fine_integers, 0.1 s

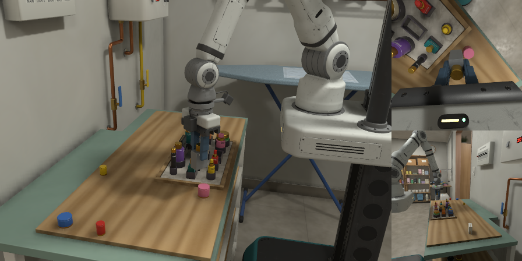R 394 292 126, 0 0 -100, -75 66 0, 25. Base. Camera 237 1168 544, 18 -91 -37, -98 -20 2
39443,29234,12560,13007,-28570,-46,2536,0,0,0

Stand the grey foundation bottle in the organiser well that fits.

40131,26635,13139,15326,-27392,-43,2224,-10,0,0
